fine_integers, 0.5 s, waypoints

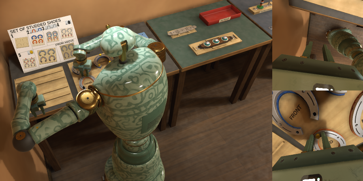R 479 -2 34, 0 0 -100, -78 -62 0, 26. L 343 400 125, 0 0 -100, -38 -93 1, 35. Base. Camera -628 595 1303, 46 -45 -77, -70 -71 -1
47936,-203,3407,-28275,13622,-12,2570,34258,40047,12536,30770,-6071,-33,3472,0,0,0

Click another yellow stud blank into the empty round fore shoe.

48565,-5352,7184,-28266,13645,3,2575,34264,40001,12558,30777,-6073,-35,3473,2,6,-4
